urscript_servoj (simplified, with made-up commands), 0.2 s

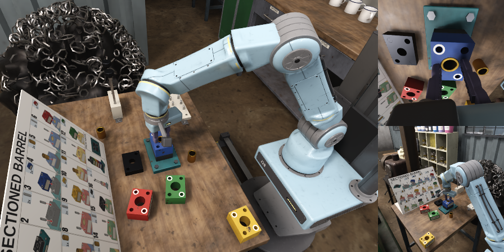R joints 0 34 -21 92 -4 66 32, 583 -130 89, 1 0 -100, -97 -25 0, 29. Torso joints 398. Base. Camera 702 363 667, -29 -64 -72, -93 35 7
servoj([-0.0008, 0.5865, -0.3648, 1.6094, -0.0768, 1.1543, 0.5666])
rq_move(153)
set_torso([0.398])
set_base([0.000, 0.000, 0.0000])

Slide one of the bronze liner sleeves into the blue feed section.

servoj([-0.0009, 0.5865, -0.3649, 1.6092, -0.0777, 1.1552, 0.5665])
rq_move(108)
